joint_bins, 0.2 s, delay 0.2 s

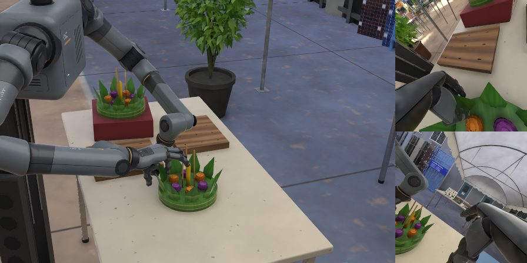R joints -15 72 -23 122 -136 3 -164, 417 -159 272, 37 35 -86, 76 42 50, 96, tips 17 -13 122, 29 106 123, 6 107 125, -18 107 121. L joints 31 37 -64 80 -122 86 30, 373 140 74, 27 -5 -96, 92 -27 27, 23, tips 16 -26 124, 25 -66 125, 6 -65 124, -13 -40 63. Torso joints 868. Base. Camera 547 -1357 1038, -3 88 -47, 100 5 3

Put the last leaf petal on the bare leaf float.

128 128 128 128 128 128 128 255 128 128 128 128 128 128 128 128 128 128 128 128 128 131 128 134 129 130 131 61 128 128 128 128 128 128 128 128 128 128 128 128 128 128 128 128
